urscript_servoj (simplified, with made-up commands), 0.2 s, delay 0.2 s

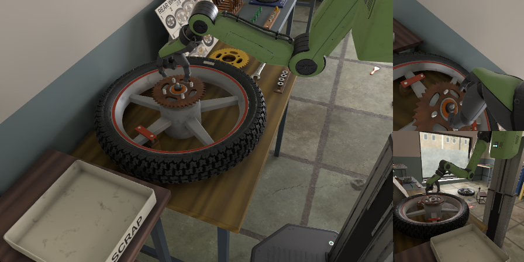R joints 13 9 101 -79 12, 546 -231 213, -2 -3 -100, 98 -20 -1, 38, tips 16 11 122, 15 84 123, 6 43 74, -10 40 66. Torso joints 896. Base. Camera 272 550 777, 19 -69 -70, -97 -22 -6
servoj([0.2290, 0.1581, 1.7706, -1.3874, 0.2077])
rq_move(155)
set_thumb([0.016, 0.011, 0.122])
set_index([0.015, 0.084, 0.123])
set_middle([0.006, 0.043, 0.074])
set_ring([-0.010, 0.040, 0.066])
set_torso([0.896])
set_base([0.000, 0.000, 0.0000])

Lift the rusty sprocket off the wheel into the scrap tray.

servoj([0.2380, 0.1590, 1.6905, -1.3334, 0.2009])
rq_move(194)
set_thumb([0.015, 0.012, 0.118])
set_index([0.015, 0.082, 0.118])
set_middle([0.007, 0.043, 0.074])
set_base([0.000, 0.000, 0.0002])
